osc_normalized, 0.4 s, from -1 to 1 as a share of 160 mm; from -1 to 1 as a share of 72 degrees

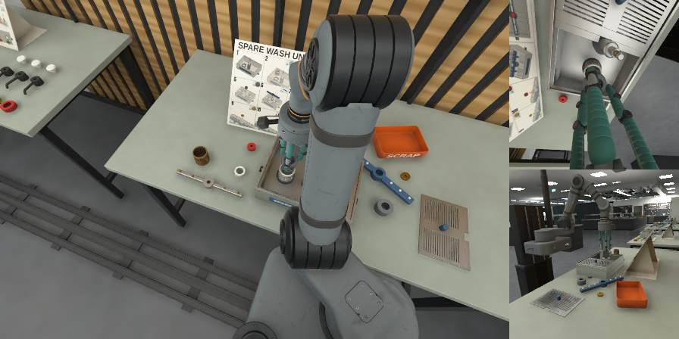R 412 232 947, 0 0 -100, -50 -86 0, 49. Base. Camera 2 192 1579, 46 17 -87, 35 -94 0

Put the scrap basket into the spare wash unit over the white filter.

[-0.006, 0.001, -0.114, 0.000, 0.000, 0.000, 0.38, 0.000, 0.000, 0.000]
